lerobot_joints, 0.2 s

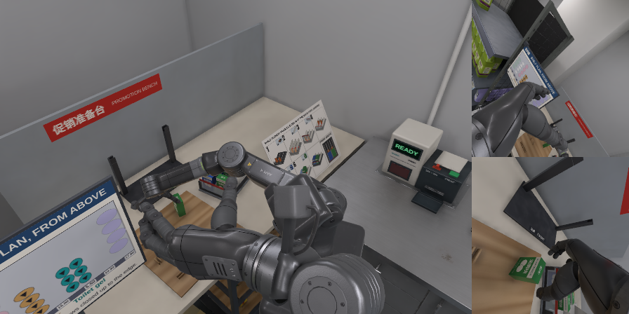R joints 95 18 -119 54 66 -84 68, 617 -306 1005, -30 -38 -87, 79 -61 0, 73, tips 15 2 124, 24 91 125, 6 91 125, -10 40 66, -22 39 60. L joints 25 131 68 97 -57 86 -49, 142 184 1667, 64 -75 -18, -74 -66 11, 96, tips 15 12 123, 21 -106 124, 4 -106 125, -13 -107 122, -28 -104 102. Torso joints 379. Base. Camera -58 431 1999, 35 -68 -65, -91 -41 -6
{"right_j1.pos": 94.5, "right_j2.pos": 18.4, "right_j3.pos": -118.9, "right_j4.pos": 53.6, "right_j5.pos": 65.9, "right_j6.pos": -84.3, "right_j7.pos": 68.3, "right_grip.pos": 76, "right_thumb_x.pos": 14.7, "right_thumb_y.pos": 2.3, "right_thumb_z.pos": 124.5, "right_index_x.pos": 23.6, "right_index_y.pos": 90.5, "right_index_z.pos": 125.3, "right_middle_x.pos": 6.5, "right_middle_y.pos": 90.7, "right_middle_z.pos": 125.1, "right_ring_x.pos": -9.9, "right_ring_y.pos": 40.0, "right_ring_z.pos": 66.2, "right_little_x.pos": -21.6, "right_little_y.pos": 38.8, "right_little_z.pos": 59.6, "left_j1.pos": 25.4, "left_j2.pos": 131.1, "left_j3.pos": 68.1, "left_j4.pos": 97.3, "left_j5.pos": -57.3, "left_j6.pos": 86.4, "left_j7.pos": -49.2, "left_grip.pos": 100, "left_thumb_x.pos": 15.0, "left_thumb_y.pos": 12.0, "left_thumb_z.pos": 123.1, "left_index_x.pos": 21.1, "left_index_y.pos": -105.7, "left_index_z.pos": 124.2, "left_middle_x.pos": 4.0, "left_middle_y.pos": -106.2, "left_middle_z.pos": 125.3, "left_ring_x.pos": -12.5, "left_ring_y.pos": -106.9, "left_ring_z.pos": 121.6, "left_little_x.pos": -28.1, "left_little_y.pos": -104.4, "left_little_z.pos": 102.2, "t1.pos": 379.4, "forward.pos": 0.0, "left.pos": 0.0, "turn_left.pos": 0.0}

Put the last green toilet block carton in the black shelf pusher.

{"right_j1.pos": 94.1, "right_j2.pos": 17.3, "right_j3.pos": -118.9, "right_j4.pos": 52.2, "right_j5.pos": 65.8, "right_j6.pos": -84.3, "right_j7.pos": 66.8, "right_grip.pos": 76, "right_thumb_x.pos": 14.8, "right_thumb_y.pos": 2.4, "right_thumb_z.pos": 124.5, "right_index_x.pos": 23.6, "right_index_y.pos": 90.7, "right_index_z.pos": 125.3, "right_middle_x.pos": 6.5, "right_middle_y.pos": 90.4, "right_middle_z.pos": 125.1, "right_ring_x.pos": -10.0, "right_ring_y.pos": 40.0, "right_ring_z.pos": 65.6, "right_little_x.pos": -21.4, "right_little_y.pos": 38.8, "right_little_z.pos": 59.7, "left_j1.pos": 25.4, "left_j2.pos": 131.1, "left_j3.pos": 68.1, "left_j4.pos": 97.3, "left_j5.pos": -57.2, "left_j6.pos": 86.3, "left_j7.pos": -49.2, "left_grip.pos": 100, "left_thumb_x.pos": 15.0, "left_thumb_y.pos": 11.9, "left_thumb_z.pos": 123.1, "left_index_x.pos": 21.1, "left_index_y.pos": -105.6, "left_index_z.pos": 124.2, "left_middle_x.pos": 3.9, "left_middle_y.pos": -106.2, "left_middle_z.pos": 125.3, "left_ring_x.pos": -12.6, "left_ring_y.pos": -106.9, "left_ring_z.pos": 121.5, "left_little_x.pos": -28.2, "left_little_y.pos": -104.4, "left_little_z.pos": 102.2, "t1.pos": 379.4, "forward.pos": 0.0, "left.pos": 0.1, "turn_left.pos": 0.0}
